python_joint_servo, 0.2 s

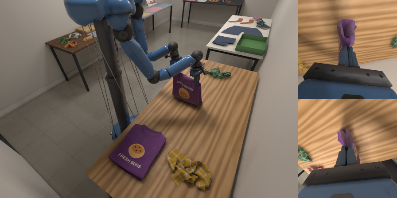R joints -14 21 99 0 -110 -119, 562 -90 1089, 17 5 -98, -71 -69 -15, 7. L joints -30 3 124 -7 -113 -20, 427 47 1088, 26 -1 -96, 69 70 18, 5. Torso joints 841. Base. Camera 321 -1054 1798, -10 72 -68, 99 10 -4
right.servo_j([-0.252, 0.372, 1.727, 0.006, -1.926, -2.084])
right.gripper.move(0.007)
left.servo_j([-0.521, 0.050, 2.156, -0.129, -1.965, -0.342])
left.gripper.move(0.005)
torso.move(0.841)
base.move(0.000, 0.000, 0.000)

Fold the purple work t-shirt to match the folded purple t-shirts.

right.servo_j([-0.235, 0.353, 1.799, 0.002, -1.933, -2.028])
right.gripper.move(0.006)
left.servo_j([-0.531, 0.069, 2.176, -0.170, -1.959, -0.430])
left.gripper.move(0.000)
